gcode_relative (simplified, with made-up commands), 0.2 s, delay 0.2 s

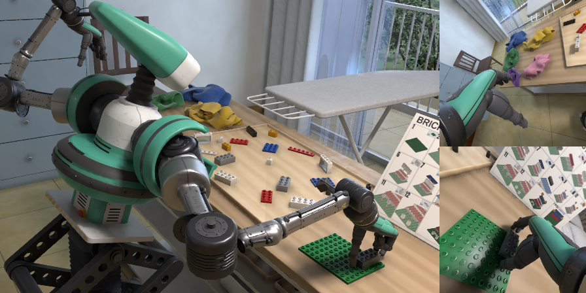R 414 -535 26, 0 0 -100, 100 -3 0, 80, tips 14 -1 124, 24 93 125, 6 93 125, -10 42 59, -22 40 53. L 196 471 289, -2 0 -100, -90 -43 2, 96, tips 15 12 123, 21 -106 124, 4 -106 125, -13 -107 122, -28 -104 102. Base. Camera -512 -1130 719, 57 72 -39, 80 -60 5

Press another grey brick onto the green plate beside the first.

T1 G91 G1 X0.0 Y-0.1 Z1.5 A0.0 B0.0 C0.0 S80.2
T1 M100 (middle) 1.1 -0.5 0.0
T1 M100 (ring) 0.1 0.4 1.0
T1 M100 (little) -0.4 0.2 0.9
